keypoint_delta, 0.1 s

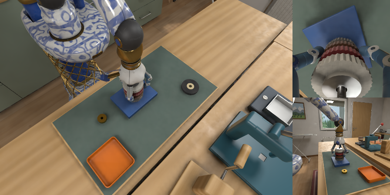R -37 531 328, 0 100 0, 15 0 99, 71, tips 0 -43 147, 38 22 147, -38 22 146. Base. Camera 1411, 2 88 48, 100 -2 0

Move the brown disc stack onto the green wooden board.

R500500500503500518497500482t500517496i478488494m521488494
